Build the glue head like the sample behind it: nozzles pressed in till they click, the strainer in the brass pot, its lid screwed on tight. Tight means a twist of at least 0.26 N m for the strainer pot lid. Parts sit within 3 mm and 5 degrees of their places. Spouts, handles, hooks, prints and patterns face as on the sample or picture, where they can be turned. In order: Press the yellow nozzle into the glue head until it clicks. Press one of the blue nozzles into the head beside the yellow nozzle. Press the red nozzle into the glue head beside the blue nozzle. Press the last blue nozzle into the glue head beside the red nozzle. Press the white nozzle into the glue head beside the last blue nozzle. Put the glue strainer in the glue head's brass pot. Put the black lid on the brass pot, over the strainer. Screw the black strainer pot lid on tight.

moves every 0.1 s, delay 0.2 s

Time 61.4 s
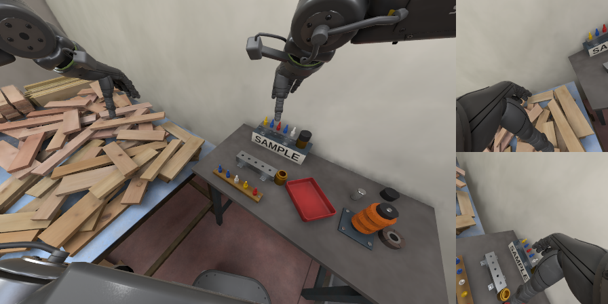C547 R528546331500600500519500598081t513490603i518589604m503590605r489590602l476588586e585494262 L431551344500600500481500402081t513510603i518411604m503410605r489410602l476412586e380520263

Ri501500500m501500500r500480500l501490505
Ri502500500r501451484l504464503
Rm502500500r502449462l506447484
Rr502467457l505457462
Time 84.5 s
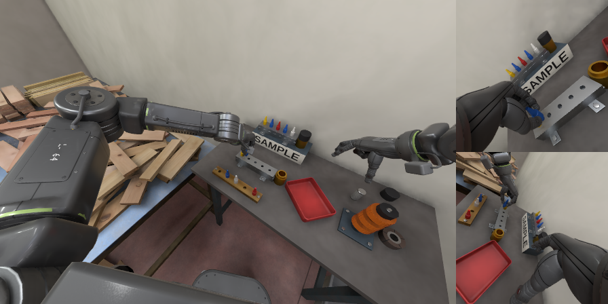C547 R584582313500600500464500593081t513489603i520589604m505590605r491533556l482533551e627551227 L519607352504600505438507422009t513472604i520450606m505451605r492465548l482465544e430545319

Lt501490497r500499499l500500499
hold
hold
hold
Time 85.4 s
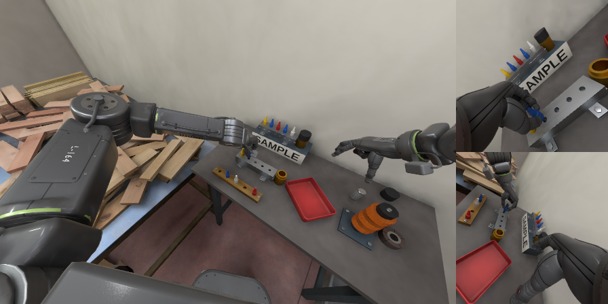C547 R584582313500600500464500593081t513489603i520589604m505590605r491533556l482533551e627551227 L521611352505600506438507422009t513472604i520451605m505451605r492464547l482465542e432548319

L499507499
L498505499
hold
hold
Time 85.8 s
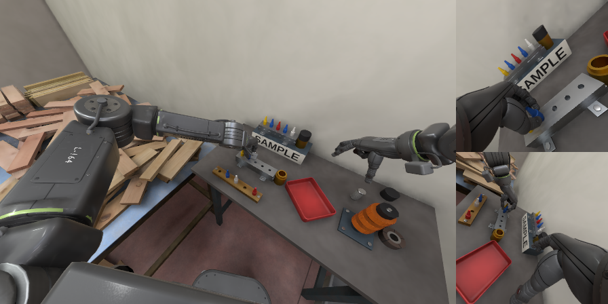C547 R584582313500600500464500593081t513489603i520589604m505590605r491533556l482533551e627551227 L521613352505600506438508422009t513472604i520451605m505451605r492464547l482465542e433549320

hold
L499504500t502484495i498509496m499507497l500500501
L498507499t502480493i498511496m499509496
L498510499t503480492i498511495m500510496
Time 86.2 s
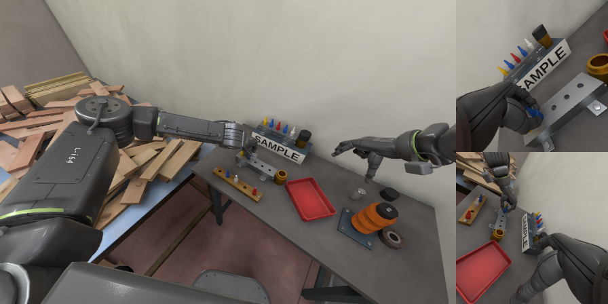C547 R584582313500600500464500593081t513489603i520589604m505590605r491533556l482533551e627551227 L521614353505600506438508422009t513472604i520451605m505451605r492464547l482465542e432550320

L498512499m500509496
L498512500
L499511500
hold
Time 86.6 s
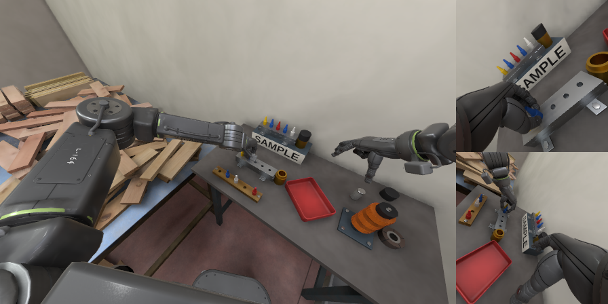C547 R584582314500600500464500593081t513489603i520589604m505590605r491533556l482533551e627551227 L521615353505600506438508422007t513471604i521451605m505451605r492464547l481465543e433551320

L499506500
L499501500
L499497500e501493500
L499496499e500495500
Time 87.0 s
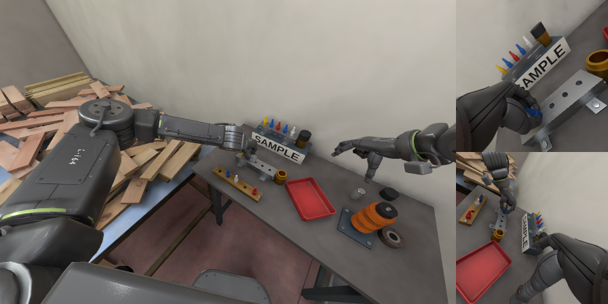C547 R584582314500600500464500593081t513489603i520589604m505590605r491533556l482533551e627551228 L521616353505600507438508422007t513471604i521452604m505452604r492464547l481465543e433552321

Le500497500
hold
Lt501486496i498507498m500505498r499499500l500500499
Lt501484494i497508497m500507497
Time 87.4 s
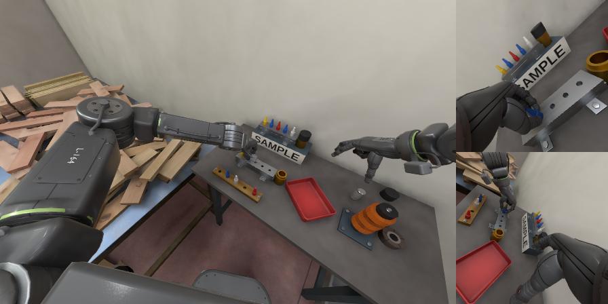C547 R584582314500600500464500593081t513489603i520589604m505590605r491533556l482533551e627551227 L521615352504600506438507422007t514472604i521452604m505452604r492464547l481465543e433550320

Lt501482493i497509496m500508496
Lt501490497i499505498m500504498
L499499500t501500500i501500500m500501500r501501500l500500501
Lt500501500i501499500m500499500
Lt500501500i500499500m500498500
L499496499t500501500i500498500m500498500
L499490499t500502500i500497500m500497500
L499479498t500507500i500493500m500492500r500500502l501501502
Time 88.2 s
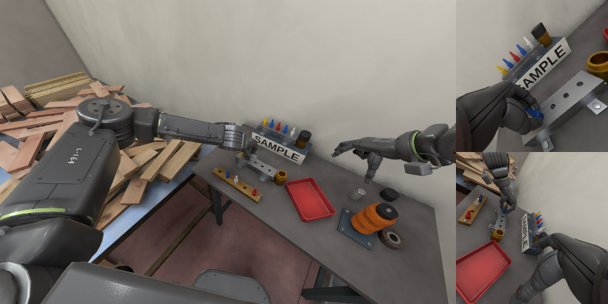C547 R584582313500600500464500593081t513489603i520589604m505590605r491533556l482533551e627551227 L521615352505600506438508422012t513474604i521450605m505450605r492465547l481465543e433551320

L499469495i500493500r500501503
L499469483t499504500i499495500r500502504l501501504e497481498
L500478463r499501505e497486498
L501491446m500499500l500500503e499493499
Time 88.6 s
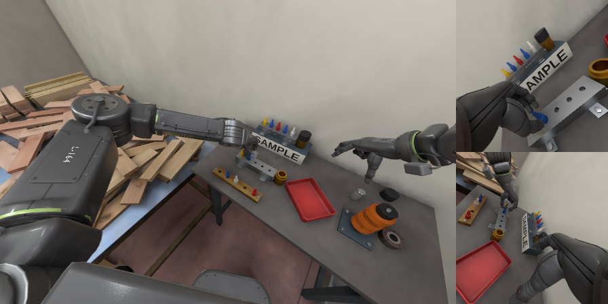C547 R584582313500600500464500593081t513489603i520589604m505590605r491533556l482533551e627551226 L521610352505600506438508422023t513480605i521444605m505443605r492465549l482466545e432548319

L502499437i500499500r500500503e503498500
L502503434e506502502
L502506433r500500502l500500501e513505503
L502510441e515509504
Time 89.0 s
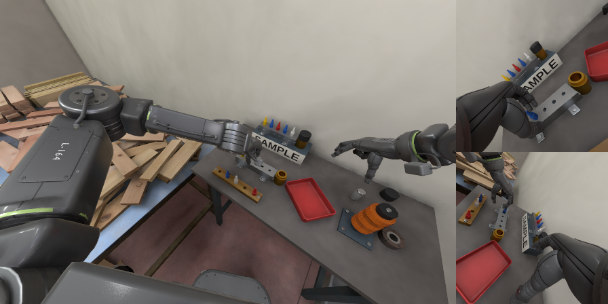C547 R584582313500600500464500593081t513489603i520589604m505590605r491533556l482533551e627551227 L522604338505600506438508422027t513481604i520441605m505441605r491466554l482466548e431544319

L501519455l501501501e515515504
L500525472e513518503
L499528485
L499526494
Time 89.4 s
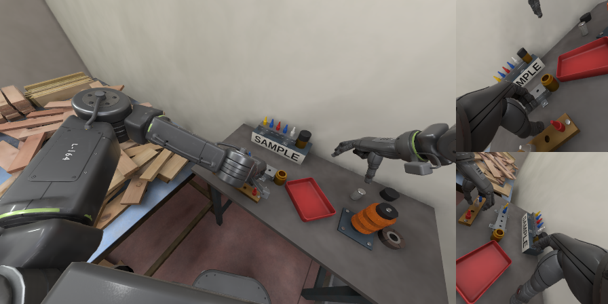C547 R584582313500600500464500593081t513489603i520589604m505590605r491533556l482533551e627551227 L522608318505600507438508422027t512481604i520441605m505441605r492466555l482466549e435546320

L499523498
L499517499
hold
hold
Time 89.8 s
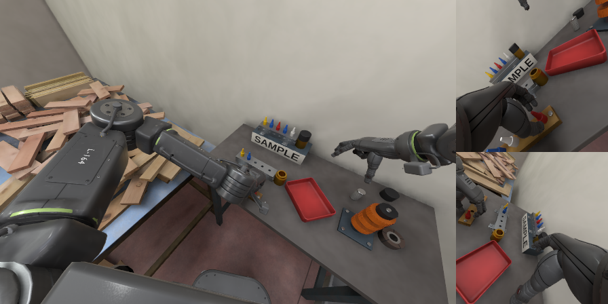C547 R584582313500600500464500593081t513489603i520589604m505590605r491533556l482533551e627551227 L522617315505600506438508422027t512481604i520441605m505441605r492466555l482467550e437553320

hold
hold
Lt500497500i500502500m500502500
Lt500495500i500504500m500505500
Lt500495500
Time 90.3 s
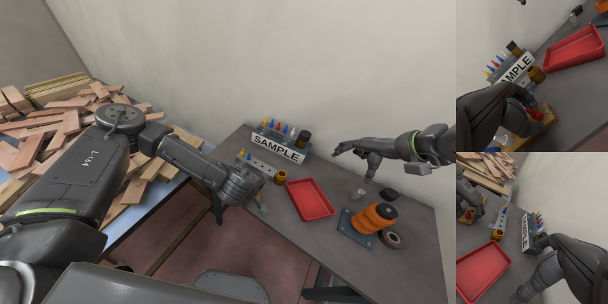C547 R584582313500600500464500593081t513489603i520589604m505590605r491533556l482533551e627551227 L522619315505600506438507422027t512481604i520441605m505441605r492466555l482467550e438555320

Lt500495500i500504500m500505500
Lt500496500i500504500m500505500
Lt500496500i500504500m500505500
Lt500496500i500504500m500505500
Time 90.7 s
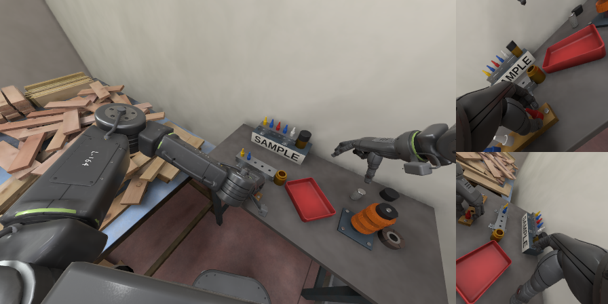C547 R584582313500600500464500593081t513489603i520589604m505590605r491533556l482533551e627551227 L522619315505600506438507422016t513475605i520445605m505447605r492466555l482467550e438555320

L499500499t500501500i500504500m500505500
Li500504500m501500500
Lt500496499i499500500m500501499
Lt501489497i499501499m500502498r500500499
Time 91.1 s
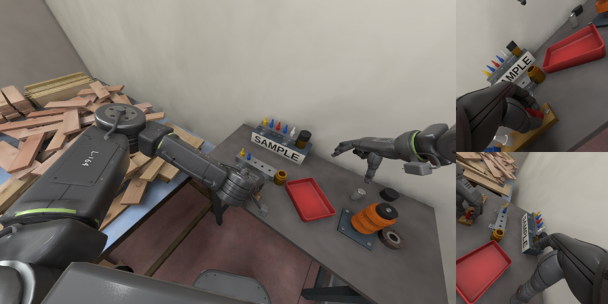C547 R584582313500600500464500593081t513489603i520589604m505590605r491533556l482533551e627551227 L522619315505600506438508422011t513474605i520450605m505451606r492466555l482467550e438555320

Lt501485496i499502499m500505498r500500497l500500498
L499498499t501490497
L499493499t500492498i500504499
L499486500r500500498l501500498
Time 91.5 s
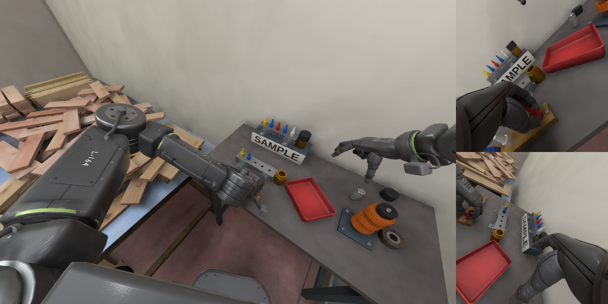C547 R584582313500600500464500593081t513489603i520589604m505590605r491533556l482533551e627551227 L522619315505600506438507422009t513472604i520449605m505450605r492466554l482467549e438555320

L499474500r500500498e497480499
L499465504
L502466521t500491498r500500498l500500498
L505474540t501490497m499505498r500500498
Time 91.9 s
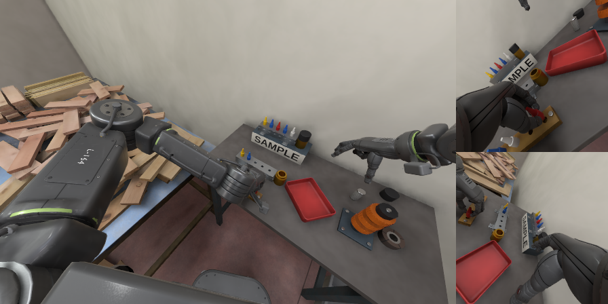C547 R584583313500600500464500593081t513489603i520589604m505590605r491533556l482533551e627551227 L522614315505600506438508422009t513472605i520449605m506451605r492466551l483467546e437552320

L507484557r500500498l500500498e494488498
L508491566i499505499r500499498l500499498e499493499
L507499565t501489496i499505498m500506497e503497500
L507505558i498506498
